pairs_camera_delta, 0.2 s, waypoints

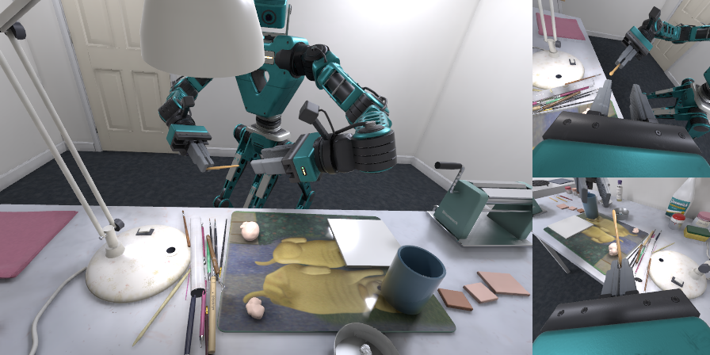R -147 -31 580, 54 73 -42, -68 10 -72, 5. L -5 -34 488, -82 4 57, 44 -58 68, 35. Camera 394, 8 -87 -49

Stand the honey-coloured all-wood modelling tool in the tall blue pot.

R: position x=+14 y=-3 z=+0 rotation rx=-2.2 ry=-4.2 rz=-1.8 grip=+1 | L: position x=-1 y=-1 z=+1 rotation rx=-0.3 ry=+0.4 rz=+0.2
